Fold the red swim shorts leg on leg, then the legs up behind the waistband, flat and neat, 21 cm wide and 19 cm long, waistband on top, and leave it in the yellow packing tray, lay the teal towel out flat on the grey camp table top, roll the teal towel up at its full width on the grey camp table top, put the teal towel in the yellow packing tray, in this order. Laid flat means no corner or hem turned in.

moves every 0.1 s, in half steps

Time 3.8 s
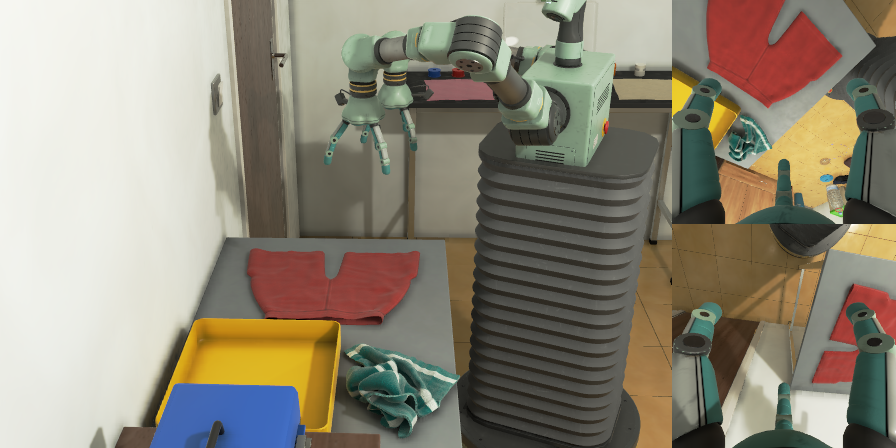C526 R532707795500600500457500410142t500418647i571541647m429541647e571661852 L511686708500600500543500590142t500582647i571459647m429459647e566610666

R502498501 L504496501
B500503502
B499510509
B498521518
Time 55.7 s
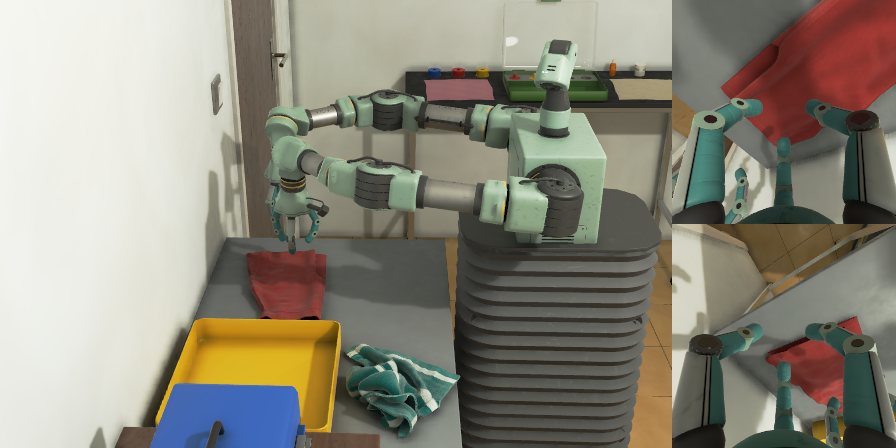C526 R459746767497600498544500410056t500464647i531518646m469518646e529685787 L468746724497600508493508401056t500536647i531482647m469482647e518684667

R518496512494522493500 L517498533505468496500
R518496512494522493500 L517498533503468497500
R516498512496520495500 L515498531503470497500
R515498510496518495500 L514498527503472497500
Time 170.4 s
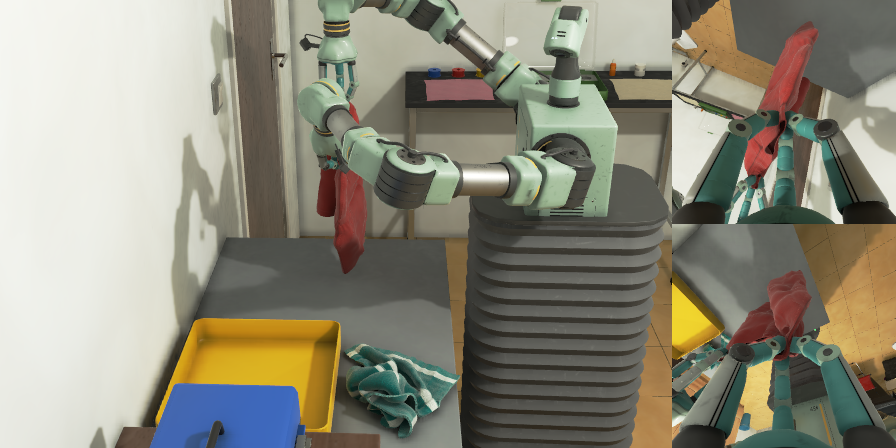C526 R497660739500600501590499543003t500495646i505508646m487505646e551618781 L496683697511580559435551444000t500506647i508493648m494499647e529653605

R498510499500538500500 L491482484485492506500
R498510499500536500500 L492482486485492506500
R498510499498536501500 L494484487485492506500
R498510499498536501500 L494484487486494504500
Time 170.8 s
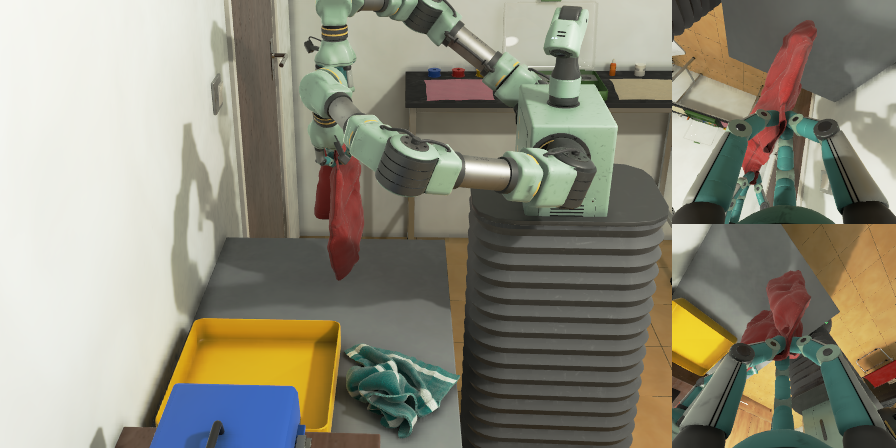C526 R495663738500600501598499521003t500495646i505508646m487505646e550619781 L494680694506585552436543437000t500506647i508493648m494499647e530647606

R500510500496536501500 L494484487486496504500
R500508500496536501500 L495484489486496504500
R500508500494536502500 L495484489486496504500
R500508500494536502500 L497486488486496504500
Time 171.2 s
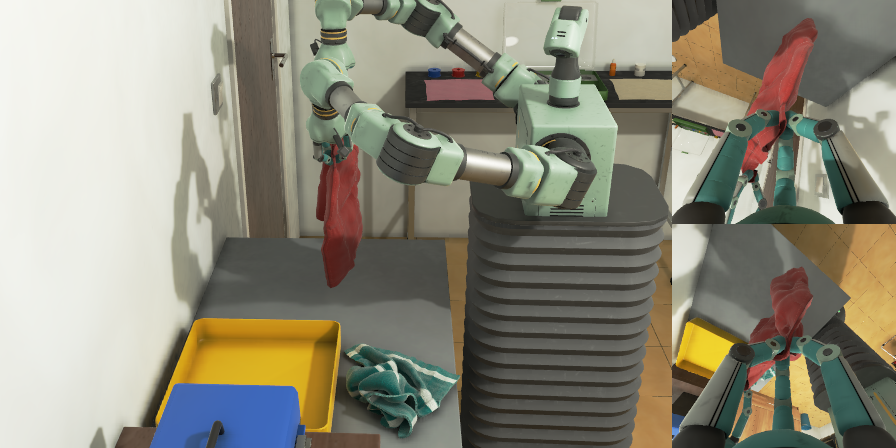C526 R495665738500600498600500500003t500495646i505508646m487505646e549621782 L493678691503589545437537432000t500506647i508493648m494499647e530642608

R500508500492536500500 L495484489486496504500
R500508500492536500500 L497486488486496504500
R500508500494538500500 L495484491486496504500
R500508500494536502500 L495486491486496504500
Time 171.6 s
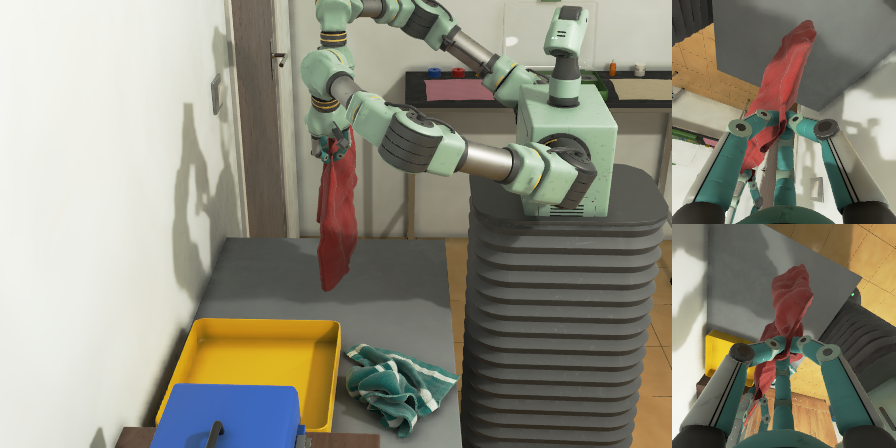C526 R494667738499600494597500477003t500495646i505508646m487506646e548624785 L491676689500593538438530427000t500506647i508493648m494499647e531638610

R500506500494536502500 L495486491486496504500
R500506500492536502500 L497486490486496504500
R499506498494536500500 L497486490486496504500
R500506500494536500500 L498486492486496504500
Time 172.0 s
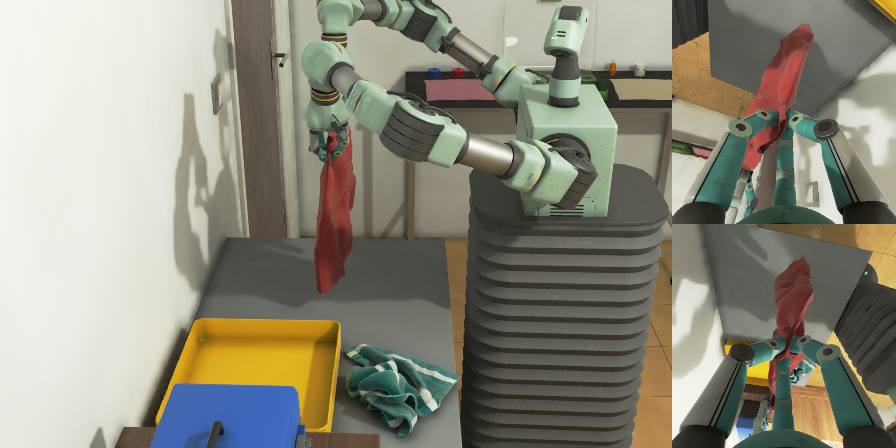C526 R493668737496599491590499457002t500495646i505508646m487506646e548626788 L490674687497595530439522424000t500506647i508493648m494499647e532633613

R502506499494536500500 L496486493486496504500
R502506499492538502500 L496486493486496504500
R502506499492536502500 L496486493486496504500
R500506500494534502500 L498486494488496503500
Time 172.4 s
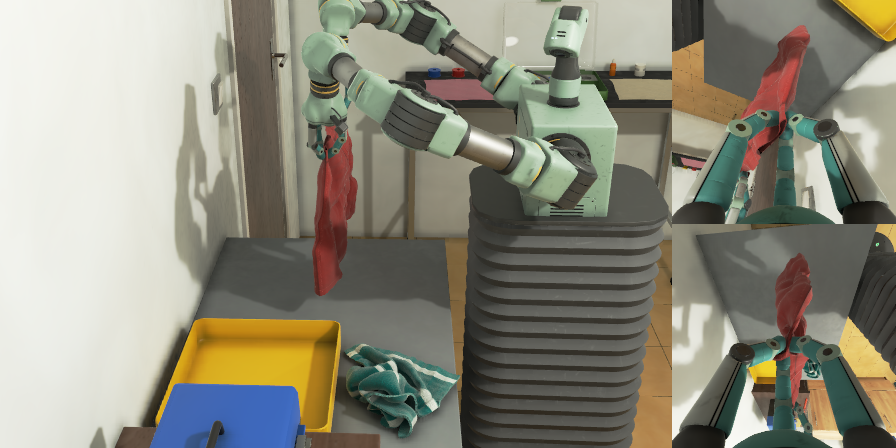C526 R493670737493599488578497438002t500495646i505508646m487506646e548629790 L489673686495597522441515421000t500506647i508493648m494499647e533629617

R502504499496530501500 L498488494488496503500t500470478
R502502499496526501500 L501490496490498503500
R502500499496520501500 L501492496
hold
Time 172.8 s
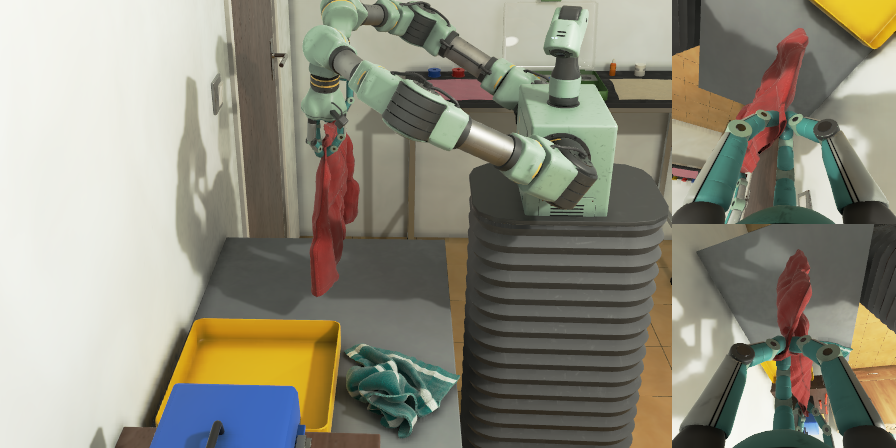C526 R493671737491599486568496427003t500495646i505508646m487506646e548631792 L488671685493598517442509419000t500506647i508492648m494499647e534627619

R502498501 L501496498498500501500
hold
hold
hold
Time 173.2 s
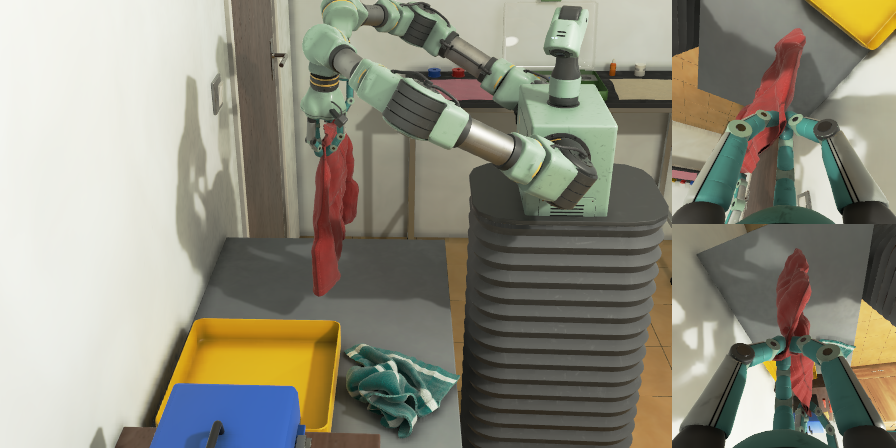C526 R493671737490599486566495425002t500495646i505507646m487506646e548631793 L488671685493599515442508419000t500506647i507492648m494499647e534626620

hold
hold
hold
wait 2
B497500500
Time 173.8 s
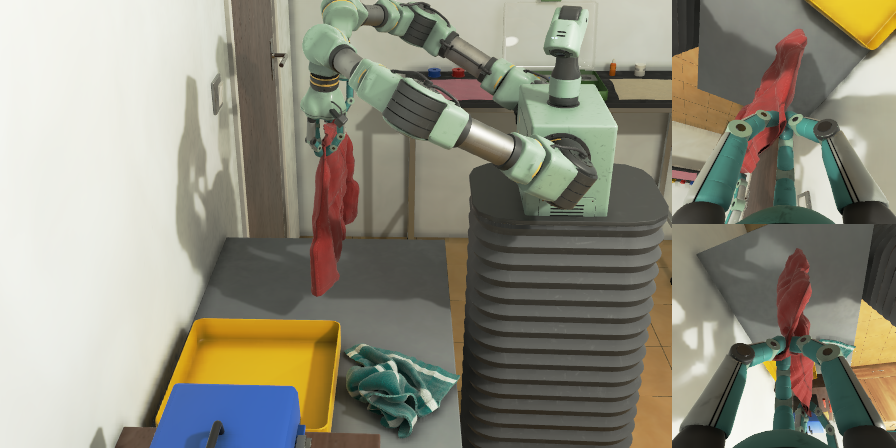C526 R493671737490599486566495425002t500495646i505507646m487506646e548631793 L488671685493599515442508419000t500506647i507492648m494499647e534626620

B487499500
B472499499
B457498499
B448498498
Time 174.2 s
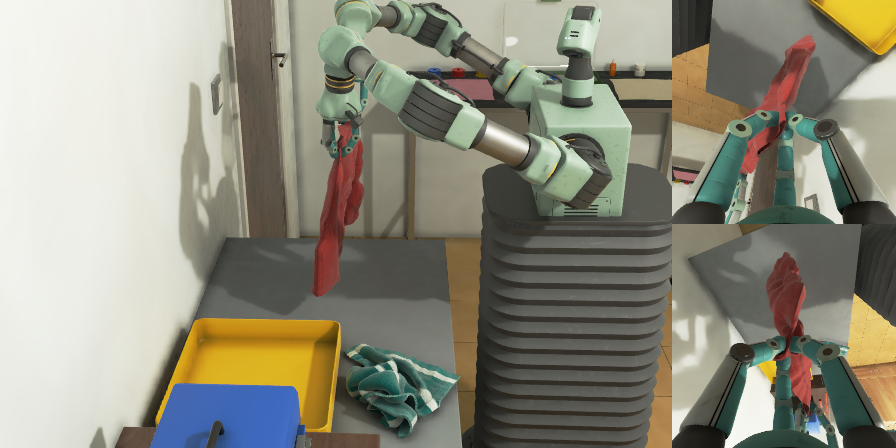C526 R501672737491599486565495424002t500495646i505507646m487506646e559631793 L496672685493599515441509419000t500506647i507492648m494499647e544626619

B445498499
B449498499
B460498499
B476499499
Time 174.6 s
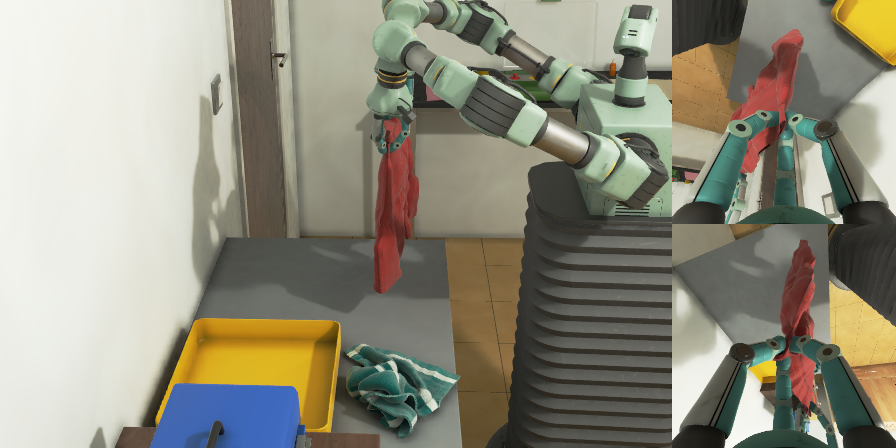C526 R528670736489598486565496424002t500495646i505507646m487506646e579631792 L523670684492598516441508420000t500506647i507492648m494499647e564626619

hold
hold
hold
hold
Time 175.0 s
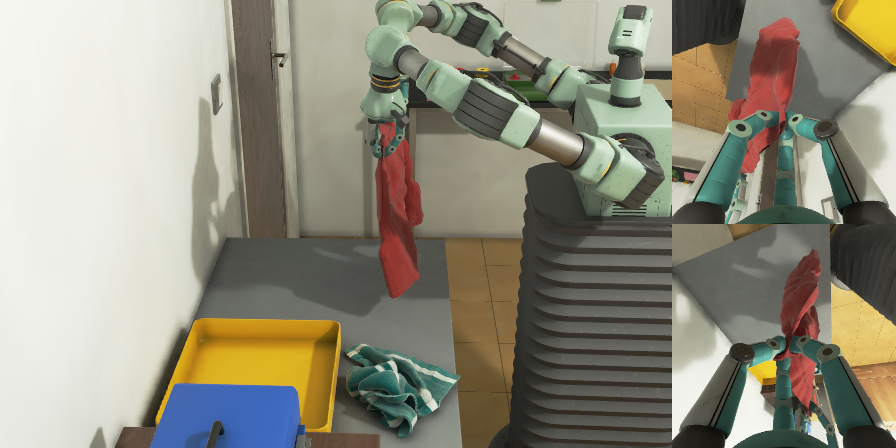C526 R524672736491599486565495424002t500495646i505507646m487506646e581631791 L519672684494599515441509420000t500506647i507492648m494499647e566627620

hold
hold
hold
hold
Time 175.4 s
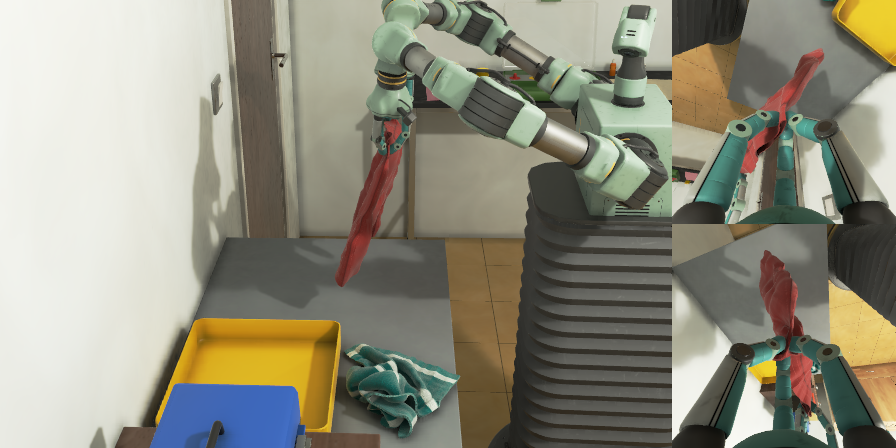C526 R527670736490598486565496424002t500495646i505507646m487506646e582631792 L522670684492598515441508420000t500506647i507492648m494499647e567626619

hold
hold
L504498499
hold
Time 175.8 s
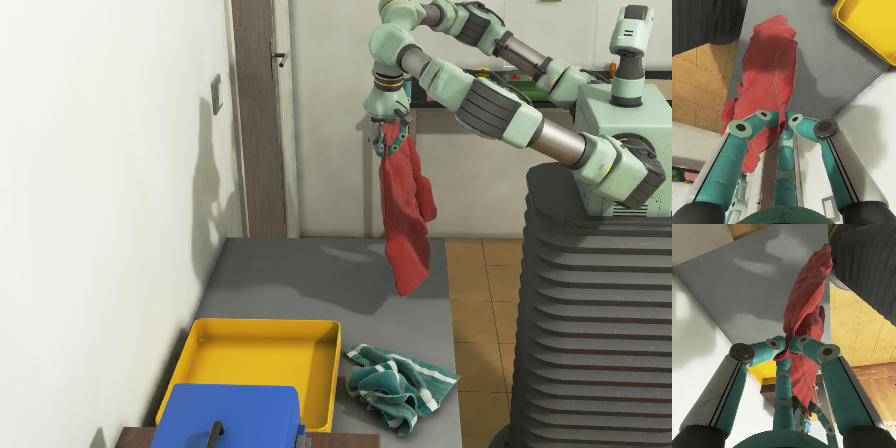C526 R526671736490599486565495424002t500495646i505507646m487506646e582631791 L521671684493599515441508420000t500506647i507492648m494499647e566626619

L506496498
R502498499 L500498500501500502500
R492500500501500502500 L492500500501500504500
R482502501500502506500 L482504501500500506500
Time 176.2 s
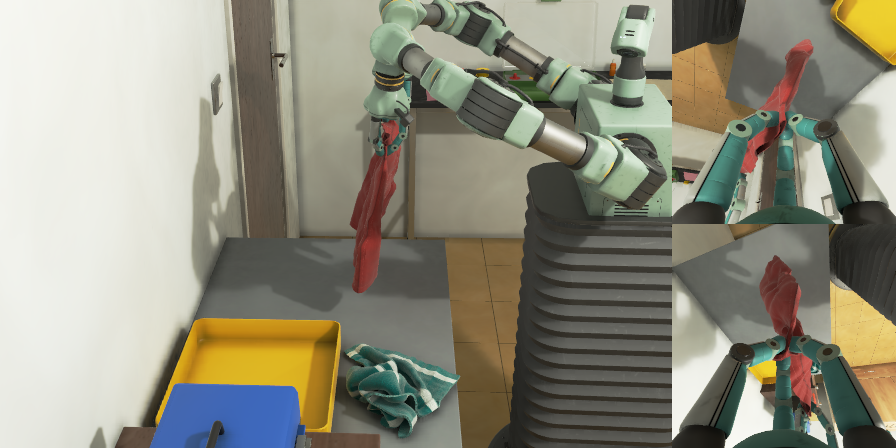C526 R525671736490598486565496424002t500495646i505507646m487506646e581631791 L520671684491598516441508420000t500506647i507492648m494499647e566626619

R469504502499502511500 L471506502501500510500
R461506502499502513500 L461506502501500512500
R451508503500504516500 L453508502502500516500
R447510502501504518500 L447508502503500518500
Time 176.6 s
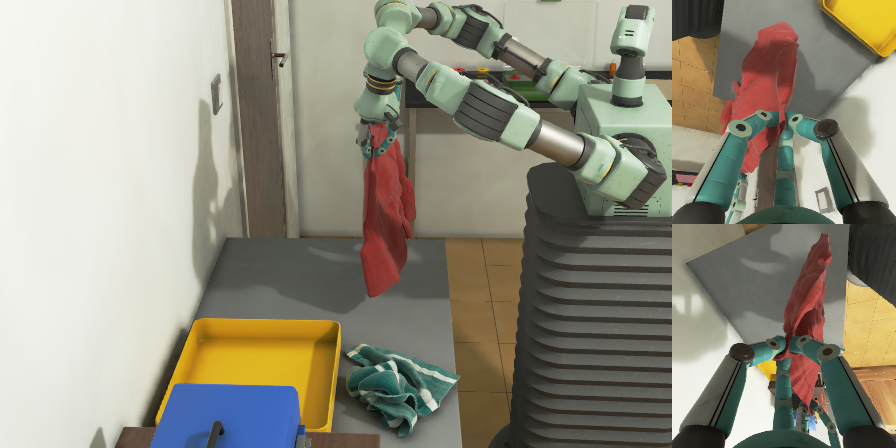C526 R517672737481597486564501423002t500495646i505507646m487506646e580633790 L512673685484597516440504420000t500506647i507492648m494499647e565628620

R444510501499504519500 L444510501503500520500
R442510501499504519500 L444510501503500520500
R442510501499504519500 L445510503503500520500
R445510503501504518500 L445508503503500518500
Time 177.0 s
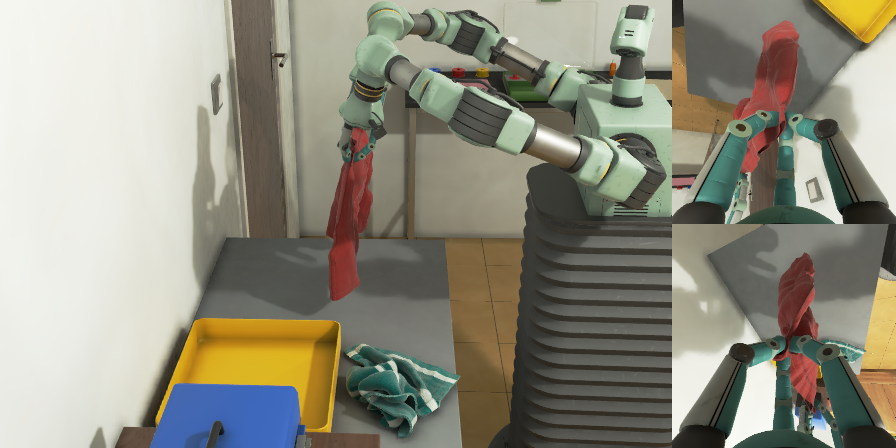C526 R506675737471595486561507421002t500495646i505507646m487506646e577636789 L501675685473595518440499420000t500506647i507492648m493499647e563631621

R445510503501504518500 L445508504503500518500
R445508503499504519500 L445508503503500518500
R444508501499504519500 L445510504503500520500
R444510501499504519500 L445510503503500520500
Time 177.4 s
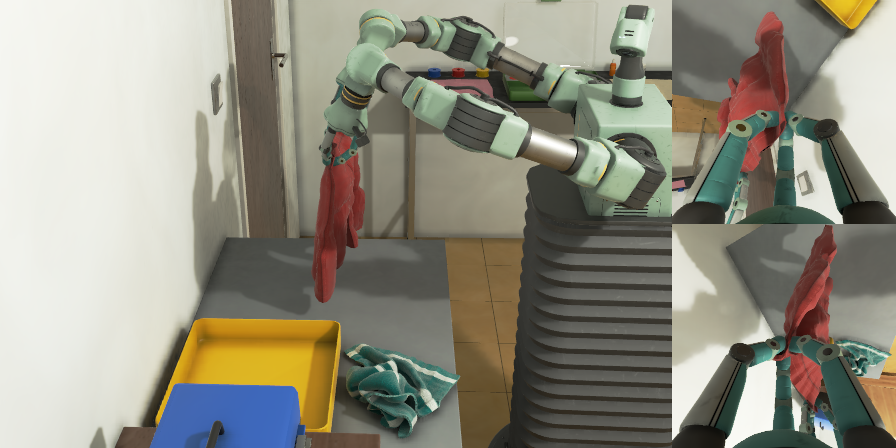C526 R496677737460591486559513420002t500495646i505507646m487506646e575639787 L491677686463591520441494420000t500506647i507492648m493499647e561635623

R444510501499504519500 L445510503503500520500
R445510503499504519500 L445510503501500520500
R445510503499504519500 L445510503501500520500
R447510502499504519500 L447510504503500518500
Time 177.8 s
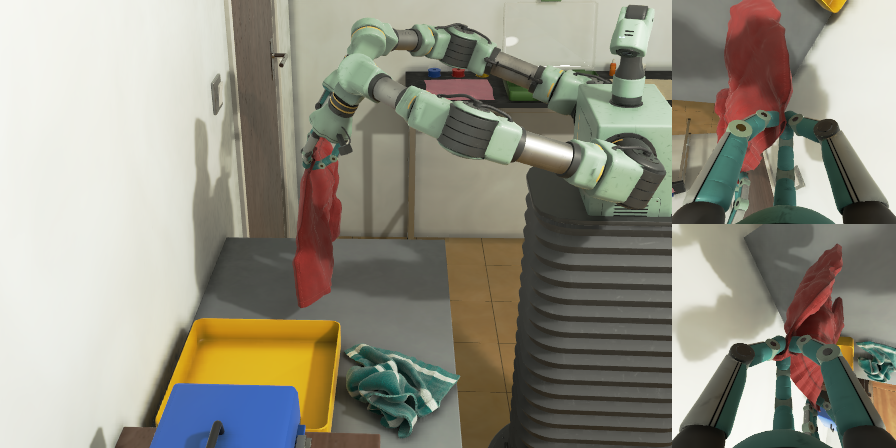C526 R485679738450586487555519419003t500495646i505507646m487506646e572643784 L480679687453586521442488420000t500506647i507492648m493500647e559639625

R451508501500504516500 L451508503502500516500
R457506501500504515500 L457506503502500516500
R467504501499504513500 L467504501501500512500
R479502499 L479502499503500510500
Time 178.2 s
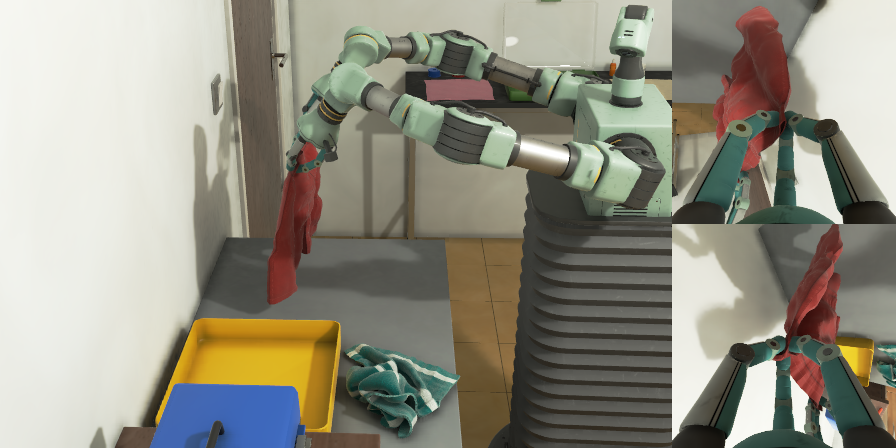C526 R477681738443581488551523418003t500495646i505507646m487506646e570647781 L472681687446582522443484420000t500506647i507492648m493500647e557642628

hold
R500498500 L500498500
R504496499501500502500
hold
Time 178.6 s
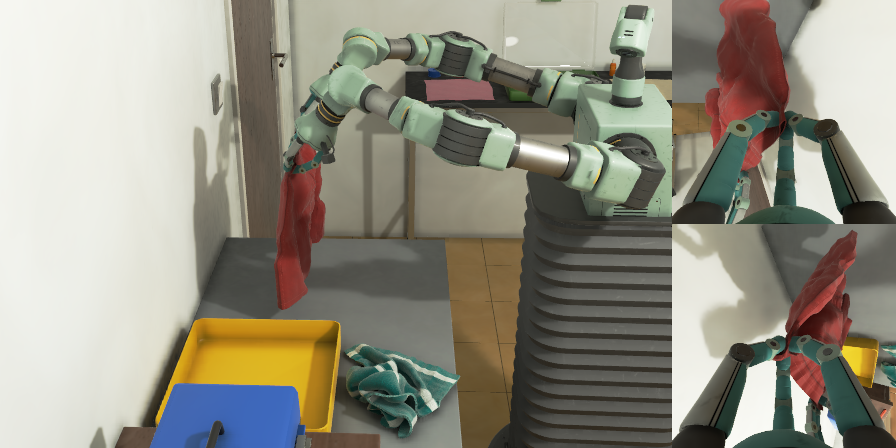C526 R476681738442581488551524417003t500495646i505507646m487506646e569647781 L471681687445580523443484420000t500506647i507492648m493500647e556643628

R504498501
hold
hold
hold
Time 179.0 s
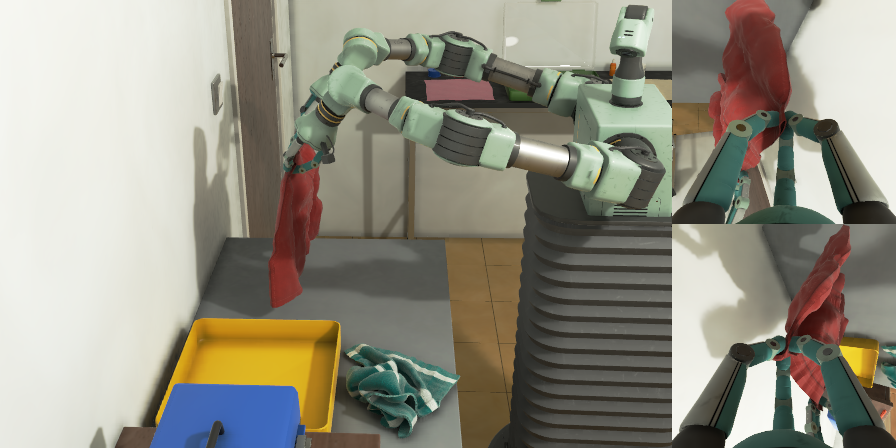C526 R476681738442581488551524417003t500495646i505507646m487506646e570648781 L471681688445580523443484420000t500506647i507492648m493500647e556643628

hold
hold
hold
hold
